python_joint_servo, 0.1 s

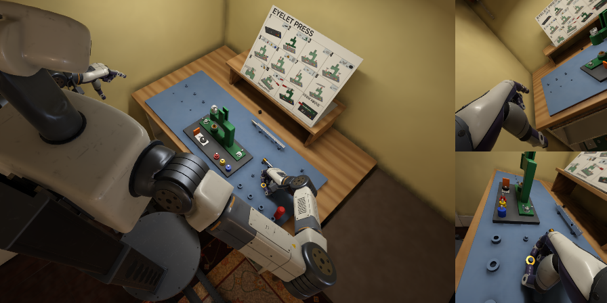R joints -20 67 -11 94 111 -43 -49, 358 -388 12, -20 28 -94, 83 56 -1, 9, tips 17 29 106, 18 62 108, 6 44 74, -10 40 66, -21 39 59. L joints -30 52 21 138 50 -48 9, 420 300 221, 32 -12 -94, -88 32 -34, 71, tips 15 12 123, 15 -105 123, 6 -44 74, -10 -41 66, -22 -40 59. Torso joints 745. Base. Camera -96 -370 961, 49 16 -86, 39 -92 5
right.servo_j([-0.350, 1.172, -0.191, 1.636, 1.930, -0.753, -0.856])
right.gripper.move(0.009)
right.move_thumb(0.017, 0.029, 0.106)
right.move_index(0.018, 0.062, 0.108)
right.move_middle(0.006, 0.044, 0.074)
right.move_ring(-0.010, 0.040, 0.066)
right.move_little(-0.021, 0.039, 0.059)
left.servo_j([-0.524, 0.914, 0.365, 2.409, 0.868, -0.834, 0.163])
left.gripper.move(0.071)
left.move_thumb(0.015, 0.012, 0.123)
left.move_index(0.015, -0.105, 0.123)
left.move_middle(0.006, -0.044, 0.074)
left.move_ring(-0.010, -0.041, 0.066)
left.move_little(-0.022, -0.040, 0.059)
torso.move(0.745)
base.move(0.000, 0.000, 0.000)

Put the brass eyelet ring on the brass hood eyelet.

right.gripper.move(0.004)
right.move_thumb(0.017, 0.033, 0.106)
right.move_index(0.018, 0.058, 0.108)
right.move_ring(-0.010, 0.041, 0.065)
right.move_little(-0.021, 0.039, 0.058)
left.move_ring(-0.010, -0.041, 0.067)
left.move_little(-0.021, -0.040, 0.059)
